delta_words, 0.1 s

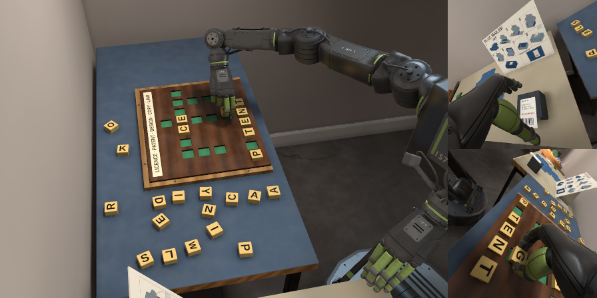R 14 966 1148, -1 100 -1, 19 -1 -98, 29, tips 15 26 124, 23 70 125, 6 70 125, -10 42 56, -22 42 51. L 329 794 476, -1 100 0, 85 1 53, 96, tips 15 12 123, 21 -106 124, 4 -106 125, -13 -107 122, -28 -104 102. Base. Camera 1016, 0 71 70, 100 0 0

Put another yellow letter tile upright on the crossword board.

R down 3 tipaway 0 close 15t501515496i499493499m500493497r500500501l501499501 L right 0
